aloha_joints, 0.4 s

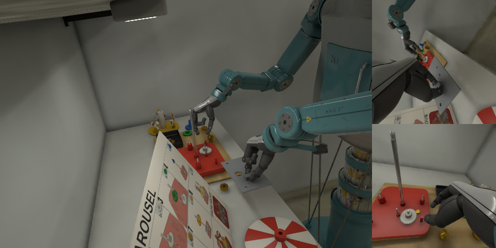R joints 24 24 -26 104 18 -65 60, 541 -163 887, 15 45 -88, 95 -32 0, 12, tips 15 28 124, 15 66 126, 6 43 72. L joints 93 50 -119 114 55 -22 -6, 457 143 902, 37 5 -93, -12 99 0, 3, tips 16 -34 124, 16 -59 125, 6 -45 63. Torso joints 346. Base. Camera 624 678 1338, -3 -90 -44, -99 9 -13
[1.625, 0.871, -2.075, 1.984, 0.952, -0.391, -0.113, 0.03, 0.016, -0.034, 0.124, 0.016, -0.059, 0.125, 0.006, -0.045, 0.063, 0.415, 0.426, -0.447, 1.812, 0.308, -1.139, 1.044, 0.12, 0.015, 0.028, 0.124, 0.015, 0.066, 0.126, 0.006, 0.043, 0.072, 0.346, 0.000, 0.000, 0.000]

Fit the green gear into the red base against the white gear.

[1.626, 0.871, -2.075, 1.985, 0.953, -0.392, -0.112, 0.00, 0.017, -0.040, 0.122, 0.017, -0.053, 0.123, 0.006, -0.045, 0.063, 0.409, 0.602, -0.348, 1.684, 0.527, -0.991, 0.929, 0.12, 0.015, 0.028, 0.125, 0.015, 0.066, 0.126, 0.006, 0.043, 0.074, 0.346, 0.000, 0.000, 0.000]
